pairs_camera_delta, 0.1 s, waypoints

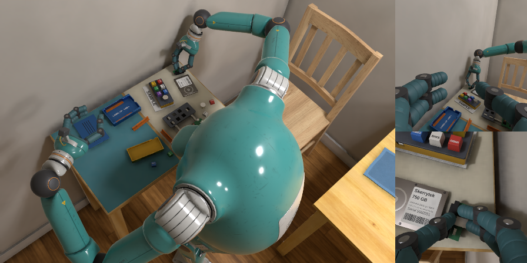R -81 -276 1568, -42 70 57, -70 -65 28, 6, tips 0 -15 146, 12 4 145, -12 13 147. L -308 -47 1063, 33 -76 55, 94 34 -10, 35, tips 0 27 145, 12 -25 147, -12 -25 147. Base. Camera 1249, 7 -51 -86

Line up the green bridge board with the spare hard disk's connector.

R: position x=-5 y=+9 z=+3 rotation rx=+0.7 ry=-3.3 rz=-4.8 grip=-6 thumb thumb_x=+0 thumb_y=+7 thumb_z=-2 index index_x=+0 index_y=+0 index_z=+0 middle middle_x=+0 middle_y=-7 middle_z=-2 | L: position x=+0 y=+0 z=+0 rotation rx=-0.3 ry=+0.0 rz=-0.1 grip=+1 thumb thumb_x=+0 thumb_y=+0 thumb_z=+0 index index_x=+0 index_y=+0 index_z=+0 middle middle_x=+0 middle_y=+0 middle_z=+0 | base forward=+0 left=+0 turn_left=+0.0
